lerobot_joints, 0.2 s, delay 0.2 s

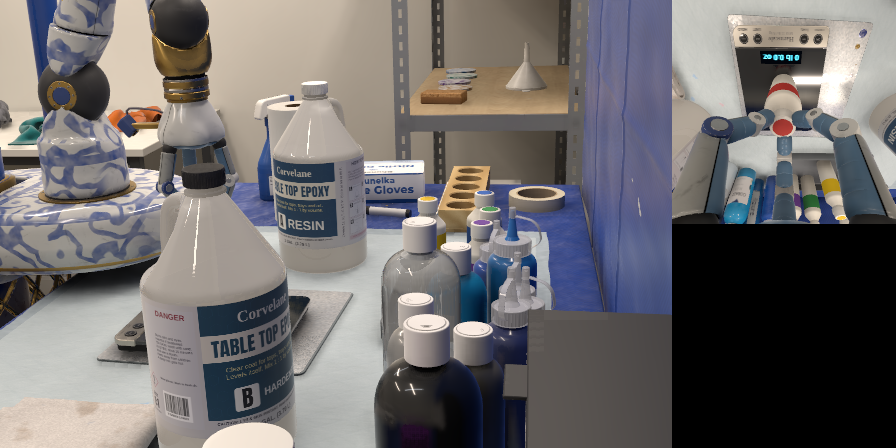R joints -5 16 -49 124 17 46 -114, 339 -220 186, 1 0 -100, 51 86 0, 21, tips 0 -20 146, 15 9 145, -16 10 145. Torso joints 578. Base. Camera 758 -1303 503, -20 94 -29, 98 19 -5
{"j1.pos": -5.2, "j2.pos": 15.9, "j3.pos": -49.0, "j4.pos": 124.1, "j5.pos": 17.0, "j6.pos": 46.4, "j7.pos": -113.8, "grip.pos": 15, "thumb_x.pos": 0.0, "thumb_y.pos": -19.9, "thumb_z.pos": 145.6, "index_x.pos": 14.9, "index_y.pos": 9.4, "index_z.pos": 145.3, "middle_x.pos": -15.7, "middle_y.pos": 9.8, "middle_z.pos": 145.1, "t1.pos": 577.8, "forward.pos": 0.0, "left.pos": 0.0, "turn_left.pos": 0.0}

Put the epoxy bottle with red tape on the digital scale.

{"j1.pos": -3.8, "j2.pos": 17.5, "j3.pos": -48.0, "j4.pos": 124.8, "j5.pos": 18.4, "j6.pos": 44.8, "j7.pos": -115.4, "grip.pos": 4, "thumb_x.pos": 0.0, "thumb_y.pos": 4.3, "thumb_z.pos": 131.5, "index_x.pos": -13.2, "index_y.pos": -7.6, "index_z.pos": 124.0, "middle_x.pos": 13.2, "middle_y.pos": -7.1, "middle_z.pos": 124.0, "t1.pos": 577.3, "forward.pos": 0.0, "left.pos": 0.0, "turn_left.pos": 0.0}
